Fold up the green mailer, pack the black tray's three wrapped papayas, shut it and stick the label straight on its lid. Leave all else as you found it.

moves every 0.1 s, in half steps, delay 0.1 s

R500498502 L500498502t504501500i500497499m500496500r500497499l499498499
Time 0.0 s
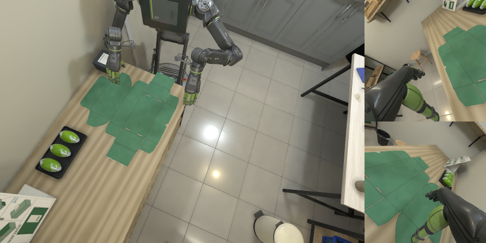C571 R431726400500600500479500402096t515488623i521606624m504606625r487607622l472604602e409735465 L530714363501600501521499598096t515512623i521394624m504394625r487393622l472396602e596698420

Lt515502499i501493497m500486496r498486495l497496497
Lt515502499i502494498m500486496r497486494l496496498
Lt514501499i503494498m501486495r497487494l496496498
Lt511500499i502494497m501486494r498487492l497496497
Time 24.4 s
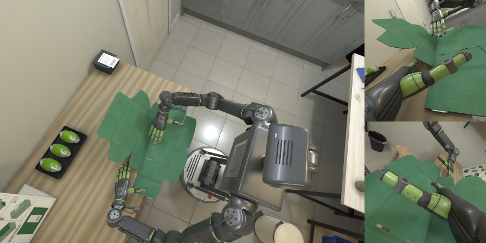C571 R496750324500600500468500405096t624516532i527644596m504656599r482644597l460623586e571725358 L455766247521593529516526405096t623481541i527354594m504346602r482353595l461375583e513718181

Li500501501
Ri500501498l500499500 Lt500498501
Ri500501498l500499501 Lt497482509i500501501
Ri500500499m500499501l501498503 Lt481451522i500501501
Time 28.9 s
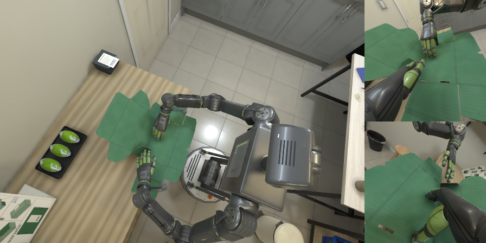C571 R497756323497600497468497405096t516488622i521606624m504606626r487607622l472605602e574728357 L484753268519597513530507405029t555396574i527357597m505346601r483358602l460377585e526734187

Rt497505501 L502528560492490498500
Rm498505500 L499520537496494499500m499500500r500497496
L499508512498498500500r499497495
Rt496504501m498505500 Lr499496495
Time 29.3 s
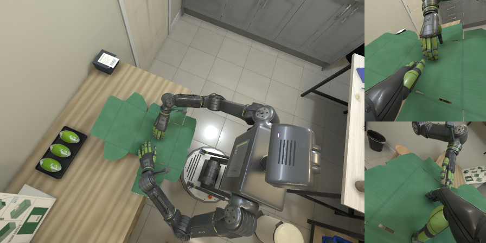C571 R497756323497600497468497405096t516489623i521606624m504606626r487607622l472605602e574728357 L485757278519598510537502407029t555396574i527357597m505347601r483358601l460377585e525736194

L494496499r499496494
L476472505r499497494
Rt496504500 L458444511r499497495
L449420506r499497494
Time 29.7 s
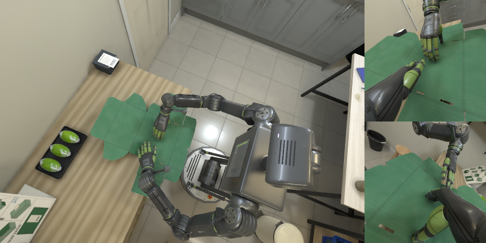C571 R497756323497600498468497405096t516489623i521606624m504606626r487607622l472605602e574728357 L482753278519598510537502407029t555396574i527357597m504347601r482356599l460377585e521733196

Rm498505500 L452414486r500497494
Rt496504501 L479442435505504505500r500499498e495482460
Rt496503500 L509480387509506513500r500500499e544506404
Rt495503500m497504500 L529504363510508517500r500501500e575510376
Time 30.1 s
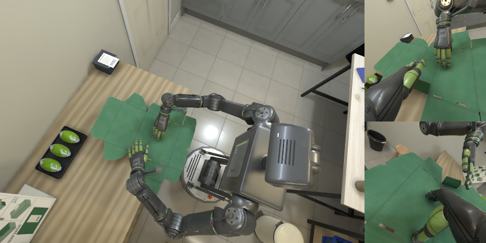C571 R497756323498600498468497405096t516489623i521606624m505607625r487607622l472605602e573728357 L475739274518598511536504407029t555396574i527357597m504346601r482356599l460377585e516728195

L536510367510508517500r500501500
L540514376508506516500
L545520383506504516500r500496495e613498408
L553536393504498515500e634532456
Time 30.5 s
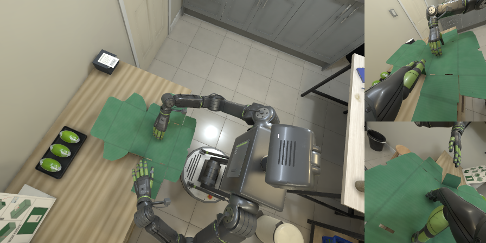C571 R497756323498600498468497405096t515489622i521606624m504607625r487607622l472605602e574728357 L482741246506598518530516406029t555396574i527357597m504346601r483361604l460377585e534729169

L559554399503488515500e657548489
L573564411503488511500e669536500
Rm498504501 L588564425508492508500r499496495e669516506
Rt496504501 L598560437517504504500e655502515
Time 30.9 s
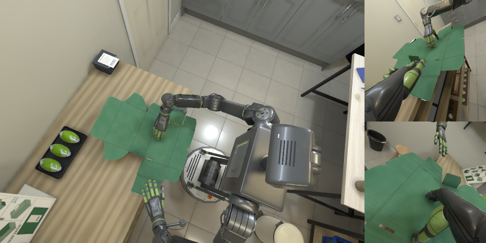C571 R498756323498600498468497405096t515489622i521606624m504607625r487607622l472605602e574728357 L497751222492597524533525409029t555396574i527357597m504346601r483359602l460377585e575736164

L604558445524518502500e629492521
L599564456526524502500r500497496e601490526
L591574471526524504500
Rm499505501 L582588503521520505500
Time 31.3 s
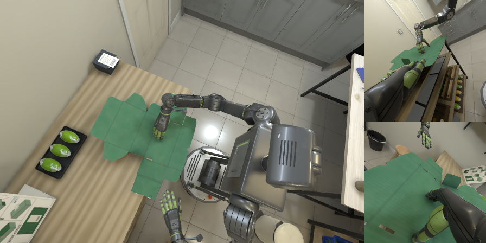C571 R498756323497600498468497405096t515488622i521606624m503606625r487607622l472605602e573728357 L517762213493592540523540411029t555396574i527357597m504346601r482358601l460377585e595735168

L571598538515516508500
Rt497505501 L558586576509508506500e543506545
L546562606506504501500e533490516
Rm499505500 L530534622e515490499
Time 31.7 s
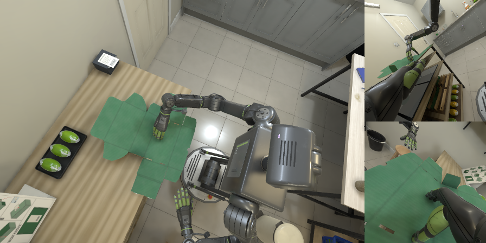C571 R498756323497600498468497405096t515489623i521606624m504606626r487607622l472605602e573728357 L534782223493585552511553416029t555396574i527357597m504346601r483358601l460377585e607736177

Rt497504500 L516514627502504499500e497504505
L497504631506508501500e470524511
L482502634506510501500
L479500594504508499500
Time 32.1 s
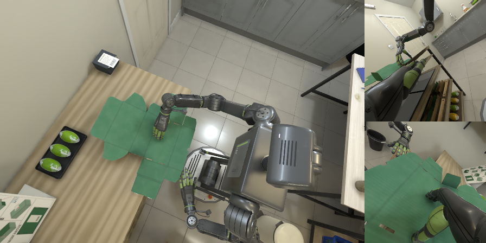C571 R498756323497600498468497405096t515489622i521606624m504607625r487607622l472605602e573728357 L538785247495584554507555416029t555396574i527357597m504346601r483358601l460377585e605738179

L489498538
Rm499503501
hold
hold
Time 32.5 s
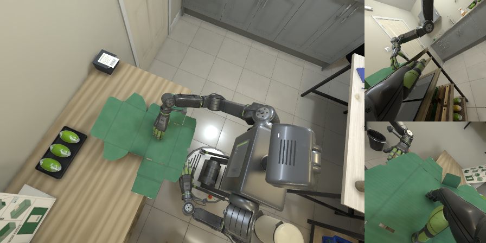C571 R497756323498600498468498405096t515489622i521606624m504607625r487607622l472605602e573728357 L536786259497583556504556417029t555396574i527357597m504346601r483358601l460377585e600742183

Rm499503501
L494500499
L490502500
L490502500
Rm499502501
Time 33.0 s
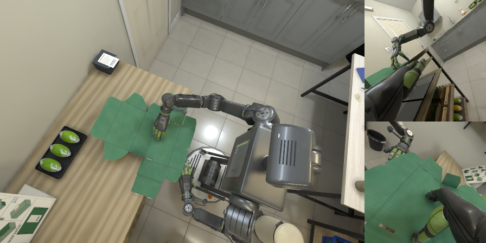C571 R498756323497600498468497405096t515489622i521606624m504607625r487607622l472605602e573728357 L535786259497583556504556417029t555396574i527357597m504346601r483358601l460377585e599743183

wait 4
L496502499
hold
hold
hold
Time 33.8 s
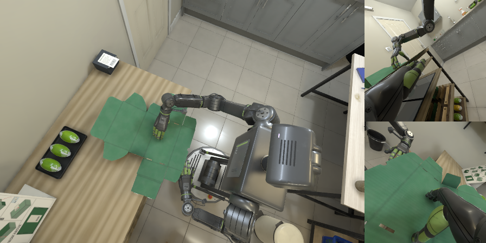C571 R497756323497600498468497405096t515489622i521606624m504607625r487607622l472605602e573728357 L535786259497583556504556417029t555396574i527357597m504346601r483358601l460377585e599743183

Rm499501501
hold
hold
hold
hold
hold
hold
Rt497504500
hold
hold
hold
Rm499500502
hold
hold
hold
Rt498503501
hold
hold
Rm499501501
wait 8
Rm499502500
hold
hold
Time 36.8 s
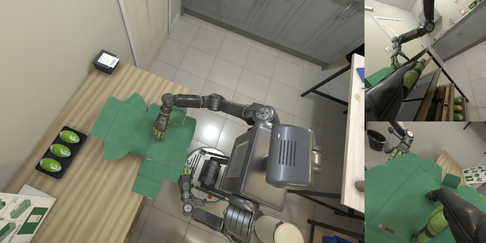C571 R497756323497600498468497405096t515489622i521606624m504606625r487607622l472605602e573728357 L535786259497583556504556417029t555396574i527357597m504346601r483358601l460377585e599743183

Rm499502501
L498488510498504500500
Rm499502502 L498464526498516500500
L502442535498520500500
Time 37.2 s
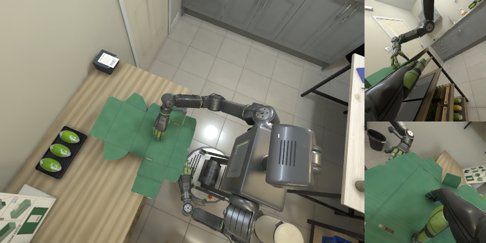C571 R497756323498600498468498405096t515489622i521606624m504606624r487607622l472605602e573728357 L535785260497583556503556417029t555396574i527357597m504346601r483358601l460377585e598743182

L508432533496512501500m500500501
L506428528494504501500
L488426526494500501500
L463434526494500501500m500500499l501499499e449520516
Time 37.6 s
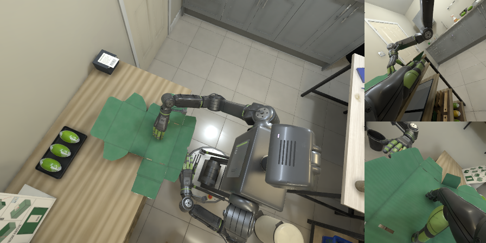C571 R497756323497600498468497405096t515489622i521606624m504606625r487607622l472605602e573728357 L537772266503585553496553415030t555396574i527357597m504346602r483358601l460378587e593744181

L442448525494500501500m500498498l499497496e430526526
Rt499503500 L431460520485500501500m500500499l498496494
L428470509468500503500l497495494
L428478499452500503500m500501501l496495494
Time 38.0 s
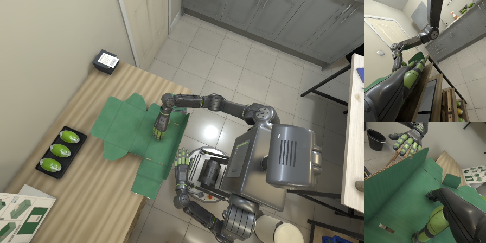C571 R497756323497600498468497405096t515489622i521606624m503606625r487607622l472605602e573728357 L526760271503590543495544410030t555396574i527357597m504346601r483358601l464380588e572749185

L428482491442498502500r500501500l495496495e359494532
L428484485438496501500e358484542
L426484482438496501500l495499498
L437488481451496500500r499495494l494499498e390464529
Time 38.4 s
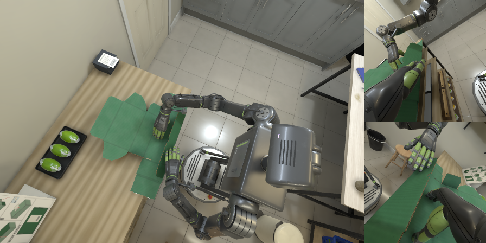C571 R497756323497600498468497405096t515489622i521606624m504607625r487607622l472605602e573728357 L512756267500600503493503400029t555396574i527357597m504346602r485360603l462375582e542746193

Rm500501501 L460496486473496500500r496496494l495499499e442474511
Lr495497495
Lr494498497l496502502
Rm504498501 L504510501507494498500r490499497l496503503e514502483
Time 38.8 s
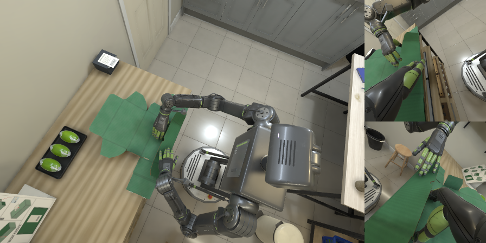C571 R497756323497600499467498406096t516491622i521606624m501609625r487607622l472605602e573728357 L507754265498599488492488401029t555396574i527357597m504346602r490355598l460373579e535743194

L527518509528494496500r492499497l496503504e557514460
Rm505497501 L548522514547496495500r491499496l498503504
Rm505497502 L558518516555498495500r493499495l500504504
Rm505496502 L565520514557498495500r499499498l500505505
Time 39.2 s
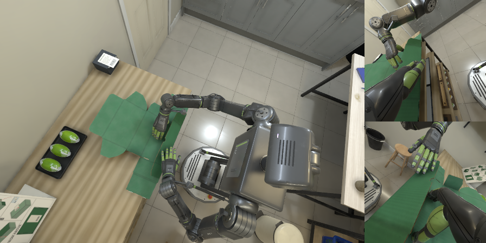C571 R496756323497600499467498406096t516490622i521606624m502609625r487607622l472605602e573728357 L512757267499600508494508400029t555396574i527357597m504346602r481355598l456375582e546745187

Rm505496502 L575528506557500495500r503500501l501504504
Rm505495502 L570534482546500497500r504500502e642486456
Rt497502500m506495502 L550534446527498498500l502499500e611470451
L524530419513496497500l503498498e575460446
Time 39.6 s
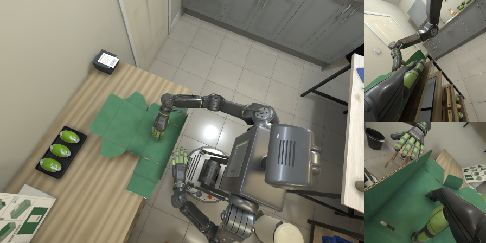C571 R496756323497600499467498406096t516490622i521606624m502609625r487607622l472605602e573728357 L529762268502588548495548413029t555396574i527357597m504346602r482355597l458380587e581743175

Rm506494502 L498526407504492493500l502498498e545458449
L484524404500484484500e534462461
Rt497502501m503493503 L481522407498474473500e536468472
L485516426498474473500e531476483
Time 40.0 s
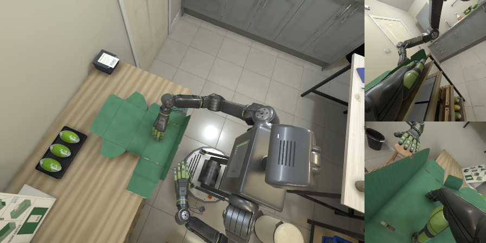C571 R497756323497600499467498406096t515490622i521606624m506609625r487607622l472605602e573728357 L529766250504586552504552414029t555396574i527357597m504346602r482355597l460378585e588737167

Rm501493503 L492508463497486485500
Rm501493502 L498502493497496495500
hold
Rm501493502
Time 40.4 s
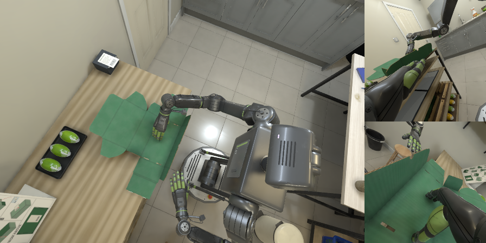C571 R497756322497600498467497406096t515489622i521606624m506607625r487607622l472605602e573728357 L528768240508585552520550415029t555396574i527357597m504346602r482355597l460378585e593734165

hold
Rt498503500m501493502
Rm500493502 L499500506
Rm500492502
hold
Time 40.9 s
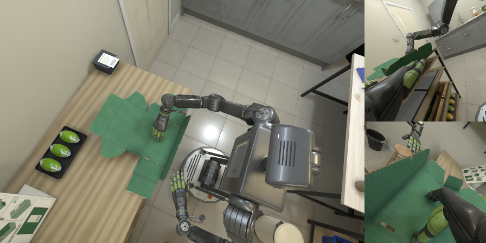C571 R497756322497600498467497405096t515489622i521606624m505607625r487607622l472605602e573728357 L528769240508585551520549415029t555396574i527357597m504346602r482355597l460378585e592734165

L499498504
Rt499503500
hold
Rm500491502
Rt499503501
Rm500490502
Rt500503501
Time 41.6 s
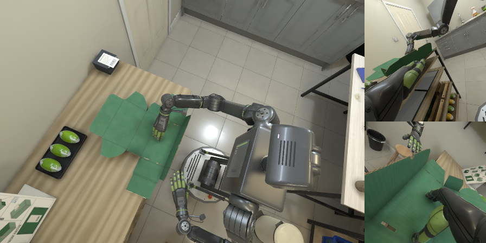C571 R497756322497600498468497405096t515489622i521606624m504608625r487607622l472605602e573728357 L528768241508585551520549415029t555396574i527357597m504346602r482355597l460378585e593734165

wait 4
Rm500490503
hold
hold
hold
Rt500503500
hold
Rm500489503
Rt501503501
hold
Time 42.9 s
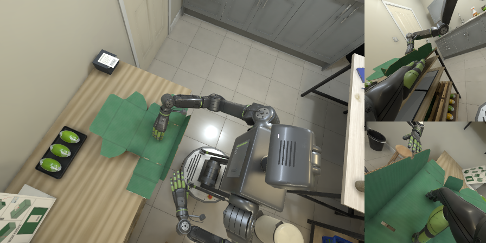C571 R497756322497600498468497405096t515489622i521606624m504607625r487607622l472605602e573728357 L528768241508585551520549415029t555396574i527357597m504346602r482355597l460378585e592734165

hold
hold
hold
Rm500489502
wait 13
Rm500488502
hold
hold
hold
hold
Rt502503500
hold
Rt502503501
hold
L487498501500502500500
